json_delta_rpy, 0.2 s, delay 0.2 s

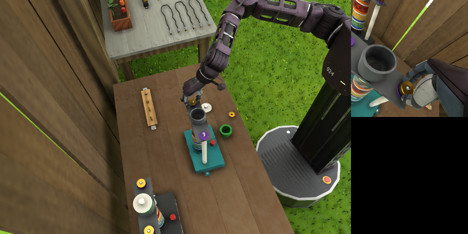R 607 -183 294, 0 0 -100, 98 -18 0, 21, tips 8 23 104, 22 55 105, 7 58 106, -8 36 47, -18 35 43. Base. Camera 826 369 1099, -13 -54 -83, -91 39 -10

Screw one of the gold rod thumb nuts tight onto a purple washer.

{"arm": {"position": {"x": 0.4, "y": -0.3, "z": 0.0}, "rotation": {"roll": -0.4, "pitch": 0.0, "yaw": -1.8}, "grip": 0.07, "thumb": {"thumb_x": 1.5, "thumb_y": 0.0, "thumb_z": 0.1}}}
